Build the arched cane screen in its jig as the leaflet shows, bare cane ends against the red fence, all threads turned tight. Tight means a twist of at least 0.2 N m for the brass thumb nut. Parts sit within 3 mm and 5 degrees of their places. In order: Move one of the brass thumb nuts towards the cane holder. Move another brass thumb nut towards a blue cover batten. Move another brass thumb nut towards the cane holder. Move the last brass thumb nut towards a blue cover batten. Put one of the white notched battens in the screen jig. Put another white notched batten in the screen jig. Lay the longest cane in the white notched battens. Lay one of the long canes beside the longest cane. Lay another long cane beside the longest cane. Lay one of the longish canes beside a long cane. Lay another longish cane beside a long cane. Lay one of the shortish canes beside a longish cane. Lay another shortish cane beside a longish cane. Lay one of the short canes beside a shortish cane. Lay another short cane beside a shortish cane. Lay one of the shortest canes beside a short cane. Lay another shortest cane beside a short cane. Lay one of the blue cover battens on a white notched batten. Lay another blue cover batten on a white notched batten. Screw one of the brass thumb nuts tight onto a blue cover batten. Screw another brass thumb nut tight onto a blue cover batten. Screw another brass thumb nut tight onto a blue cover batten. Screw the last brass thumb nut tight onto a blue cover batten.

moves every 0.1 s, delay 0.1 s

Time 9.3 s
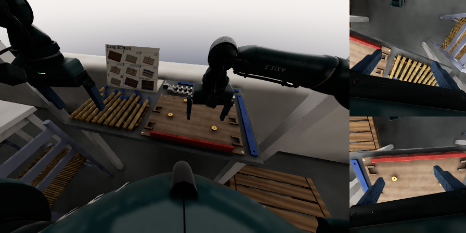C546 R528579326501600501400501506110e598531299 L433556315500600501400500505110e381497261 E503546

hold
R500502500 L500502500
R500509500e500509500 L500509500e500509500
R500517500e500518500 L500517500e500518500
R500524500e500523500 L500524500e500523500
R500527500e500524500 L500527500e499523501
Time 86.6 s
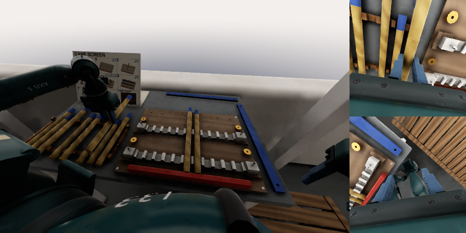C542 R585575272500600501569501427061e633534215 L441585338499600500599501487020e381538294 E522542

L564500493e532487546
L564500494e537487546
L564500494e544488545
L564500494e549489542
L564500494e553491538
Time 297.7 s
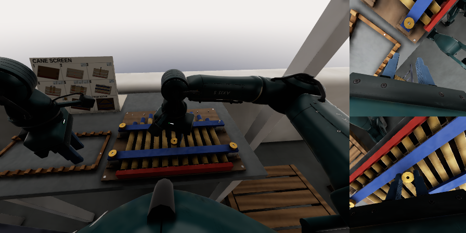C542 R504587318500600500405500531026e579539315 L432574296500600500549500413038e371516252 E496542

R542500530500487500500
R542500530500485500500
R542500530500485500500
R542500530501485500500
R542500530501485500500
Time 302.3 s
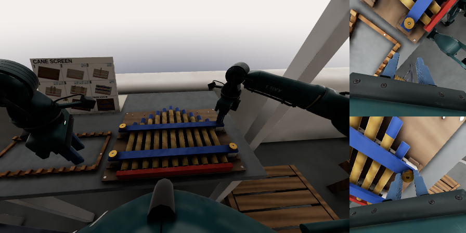C542 R552594348500600500577500564026e608544298 L432575296500600500549500413038e371516252 E496542

R500500499499560500500
R500500500498560500500e501497500
R500500500498561500500
R500500500499561499500
R500500500499560499500
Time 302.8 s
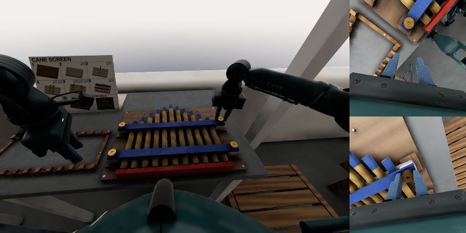C542 R552592348500600500592500460026e609541298 L433573296501600500549500413038e371515252 E496542

R500500500499560499500
R499500500499561499500
R499500500499561499500
R499500500499560500500
R499500500499556500500
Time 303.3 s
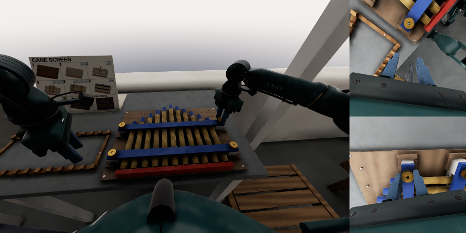C542 R552592348500600500506500400025e608542298 L432573296500600500549500413038e371515252 E496542

R499500500499536500500
hold
R499500500500502500500
hold
hold
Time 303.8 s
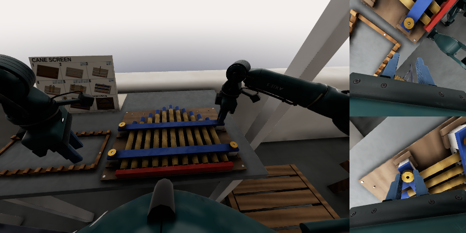C542 R552592348500600500474500403025e608543298 L432573296500600500549500413038e371515252 E496542

R499501500500475500510
R499501500500451501509
R499501500500439501500e500497500
R499501500501438501500
R499501500501437500500
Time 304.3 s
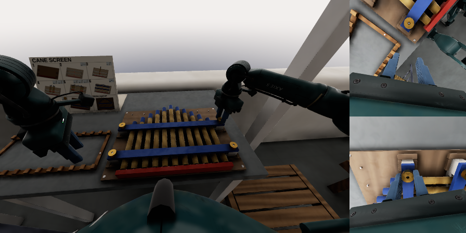C542 R552593348500600500549500413025e609543298 L432574296500600500549500413038e371516252 E496542

R499501500501437500500
R500500500501438501500
R501499500501439501500
R501500500501440500500e499496501
R500500500501439500500
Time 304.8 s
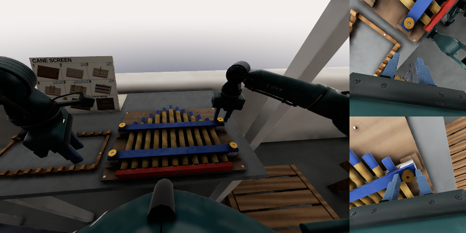C542 R552593348500600500600500507034e609543298 L432574296500600500549500413038e371516252 E496542

R500500500501439500500
R500500500501439500500
R500500500501439500500
R500500500500439501500
R500500500500439501500
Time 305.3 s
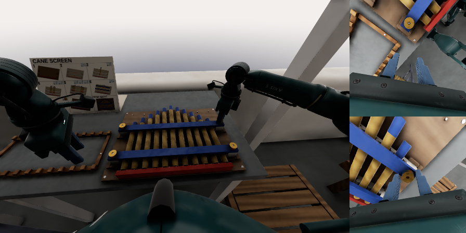C542 R552593348500600500538500593034e609543298 L432575296500600500549500413038e371516252 E496542

R500500500501439500500e499497501
R500500500501439500500
R500500500501439500500
R500500500501439501500
R500500500501439501500
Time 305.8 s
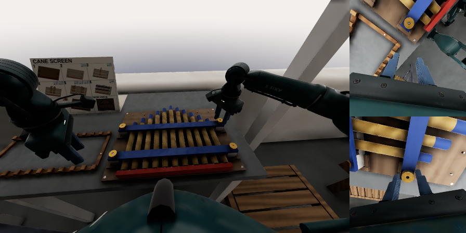C542 R552594348500600500434500575034e609543298 L432575296500600500549500413038e371516252 E496542

R500500500501439500500
R500500500501439500500e500495501
R500500500500439500500
R501499500500447500466
R499499500500488500500
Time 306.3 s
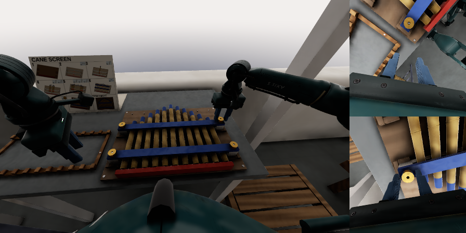C542 R552591348500600500403500478032e609540298 L433573296501600500549500413038e371515252 E496542

R500501500500532500500
R500501500499554500500
R500501500499559499500
R500501500499559499500
R500501500499559500500
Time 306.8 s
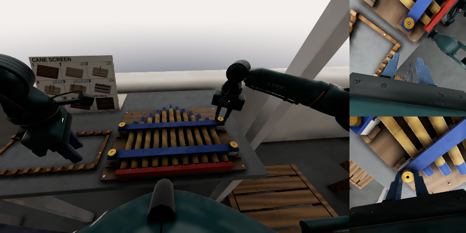C542 R552592348500600500418500557026e609541298 L432573296500600500549500413038e371515252 E496542

R500501500499560500500
R500501500499560500500
R500501500499559499500
R500501500499559499500e500497500
R500501500498559500500
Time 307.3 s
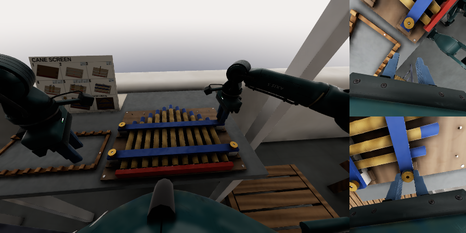C542 R552592348500600500512499599026e609542298 L432573296500600500549500413038e371515252 E496542

R500501500499560500500
R500501500499560500500
R500501500499559500500
R500501500499559500500
R500501500499559500500
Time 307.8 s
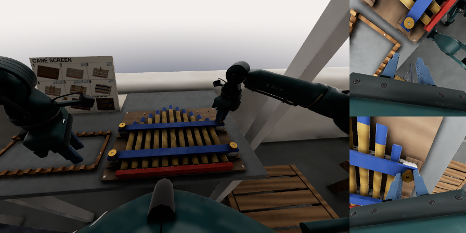C542 R552593348501600500593499536026e609543298 L432574296500600500549500413038e371516252 E496542

R500501500499560501500
R500501500499560501500
R500501500499559500500e499498501
R500501500499559500500
R500501500499559500500
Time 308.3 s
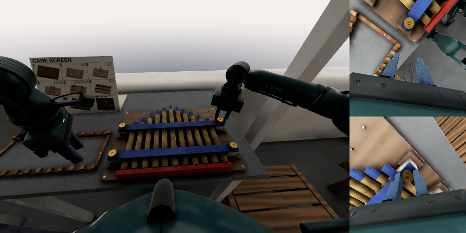C542 R552593348500600500576500435026e609543298 L432574296500600500549500413038e371516252 E496542

R500501500499559500500
R500501500499559500500
R500501500498556500500
R500501500498535500500
R500501500499514500500
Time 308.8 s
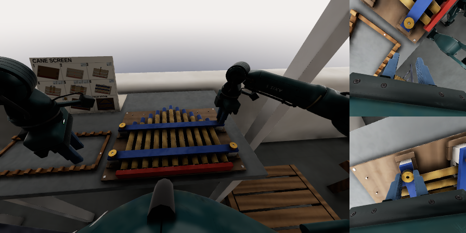C542 R552593348500600500492500400026e609544298 L432574296500600500549500413038e371516252 E496542

hold
hold
R500501500500475500510
R500501500500450500508
R500500500500439500500e499496501
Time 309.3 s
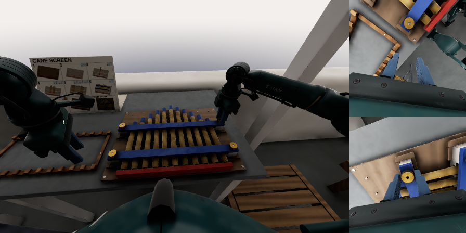C542 R552593348500600500524500403034e608544298 L432574296500600500549500413038e371516252 E496542

R500499500501439501500
R500499500501439501500
R500500500501439500500
R500500501501439500500
R500500500501439500500
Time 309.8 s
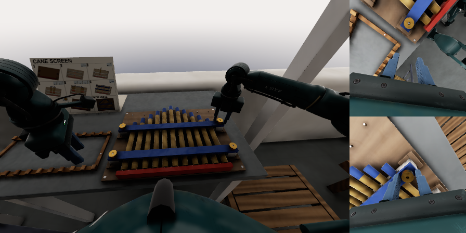C542 R552594348500600500595500467034e608544298 L432575296500600500549500413038e371516252 E496542

R500500500501439501500
R500500500501439501500e502496499
R500500500501439500500
R500499500501439500500
R500499500501439500500
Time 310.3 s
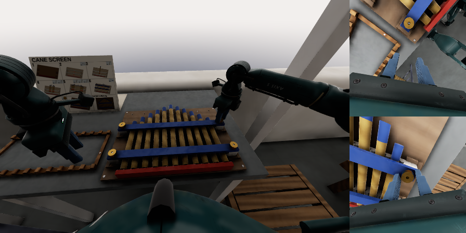C542 R552592348500600500563500578034e609542298 L433573296501600500549500413038e371515252 E496542

R500501500501439500500
R500501500500439500500
R500500500500439500500e500497500
R500500500501439501500
R500500500501439501500
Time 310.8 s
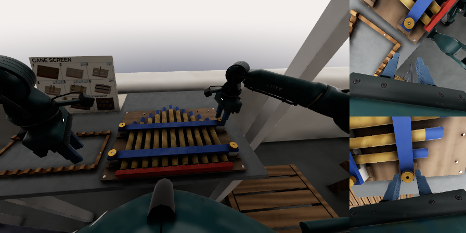C542 R552593348500600500458500591034e609542298 L432574296500600500549500413038e371516252 E496542

R500501500501439500500
R500500500501439500500
R500500500500439500500
R500500500500439500500e500497500
R500500500501439500500
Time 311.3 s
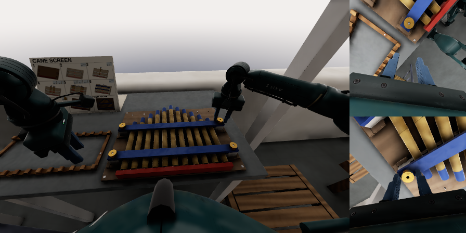C542 R552594348500600499400500503034e608542298 L432574296500600500549500413038e371516252 E496542

R500499500501447501466
R500500500500489500500
R500500500499534500500
R500500500499556499500
R500500500499560500500
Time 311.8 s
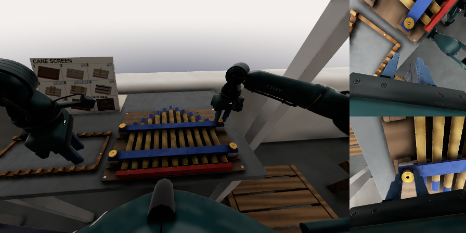C542 R552594348500600500400500505026e608543298 L432575296500600500549500413038e371516252 E496542

R500500500499561500500e500499500
R500500500499561500500
R500500500499561499500
R500500500499561499500
R500500500499561499500
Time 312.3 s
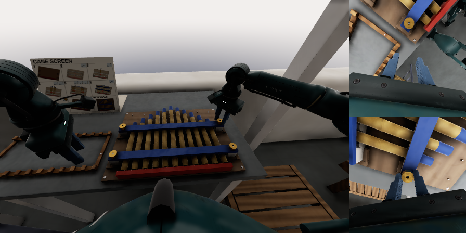C542 R552594348500600500460500592026e609543298 L432575296500600500549500413038e371516252 E496542

R500500500499561500500e501497500
R500500500499561500500
R500500500499561500500
R500500500499561500500
R500500499499561500500
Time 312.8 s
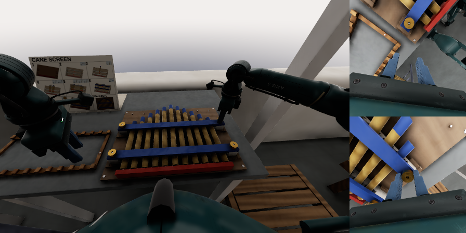C542 R552592348500600501564499577026e609541298 L433573296500600500549500413038e371515252 E496542

R500500500498561500500
R500500500498561500500
R500500500499561500500
R500500500500561500500
R500500500499561500500
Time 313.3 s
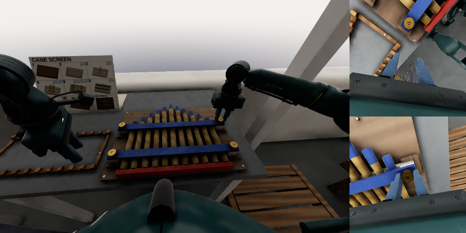C542 R552592348500600500597500477026e608542298 L432573296500600500549500413038e371515252 E496542

R500500500499561500500
R500500500499561500500
R500500500499561500500
R500500500499561500500e500497500
R500499500499557499500
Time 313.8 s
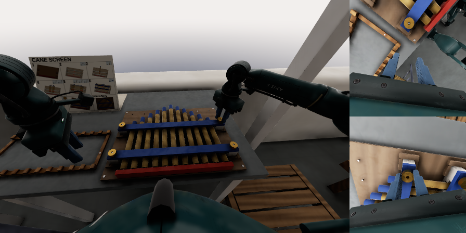C542 R552593348500600500522501403026e609543298 L432573296500600500549500413038e371515252 E496542

R500499500499537500500
R500499500499514500500
L500500500
hold
hold
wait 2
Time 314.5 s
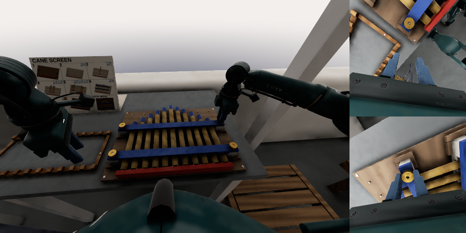C542 R552593348500600500490500400026e609543298 L432574296500600500549500413038e371516252 E496542

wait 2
R500499499500475500510
R500499499500451500508
R500499500500440500500
R500500500500439500500
R500500500501439500500
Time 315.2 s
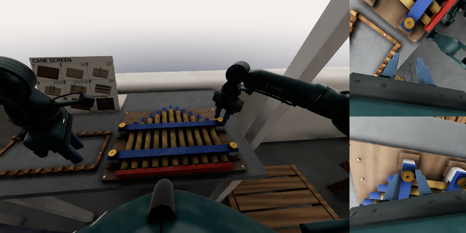C542 R552593348500600500563500423034e608543298 L432574296500600500549500413038e371516252 E496542

R500500499501440501500e500497500
R500500500501440501500
R501500500501439500500
R500501500501439500500
R500500500501439500500
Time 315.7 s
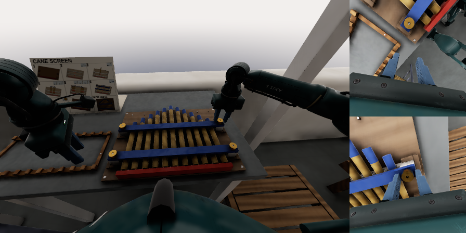C542 R552593348500600500598500522034e609543298 L432575296500600500549500413038e371516252 E496542

R500500500501439501500
R500500500501439501500e500498500
R500500500501439500500
R500500500501440500500
R500500500501439500500
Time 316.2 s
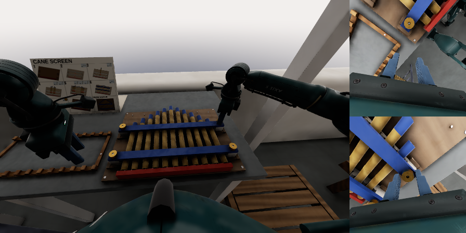C542 R552594348500600500524500597034e609544298 L432575296500600500549500413038e371516252 E496542

R500500500501439500500
R500500500501439500500e501496500
R500500500500439500500
R500499500500440500500
R500499500501439501500
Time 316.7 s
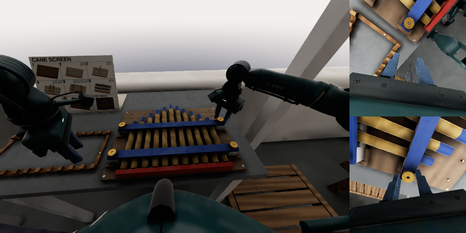C542 R552592348500600500424500565034e609541298 L432573296501600500549500413038e371515252 E496542

R500501500501439501500
R500500500501439500500
R500500500501439500500e500497500
R500500500501447500466
R500500500500489500500
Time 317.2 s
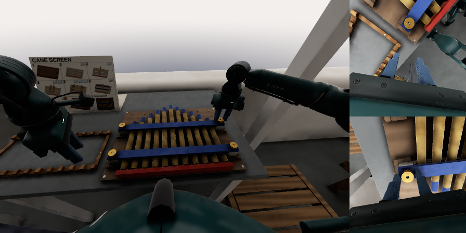C542 R552593348500600500407500464032e609541298 L432574296500600500549500413038e371516252 E496542

R500501500499533500500
R500500500499556500500
R500500500499561499500
R500500500499561500500
R500500500499561500500
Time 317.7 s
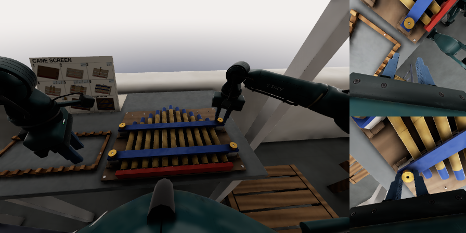C542 R552593348500600500412500548026e609542298 L432574296500600500549500413038e371516252 E496542

R500500500499561500500e499498501
R500500500499561500500
R500500500499561499500
R500500500498561499500
R500500500498561500500
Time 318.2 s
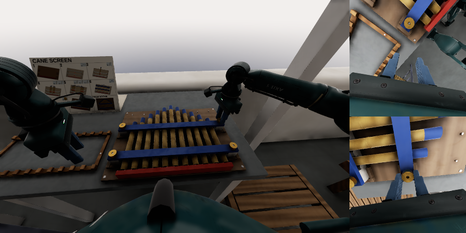C542 R552593348500600500503500600026e609542298 L432574296500600500549500413038e371516252 E496542

R500500499499561500500
R500500499499561500500
R500500499498561500500e499498501
R500500500498561500500
R500500500499561500500
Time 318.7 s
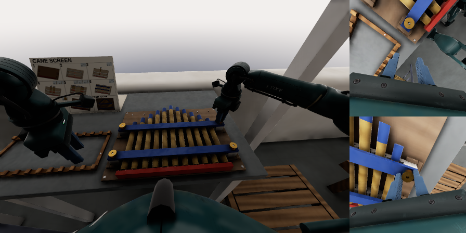C542 R552593348500600500591500541026e609543298 L432574296500600500549500413038e371516252 E496542

R500500500499561500500
R500500500499561500500
R500500500499561500500
R500500500499561500500
R500499500499561500500
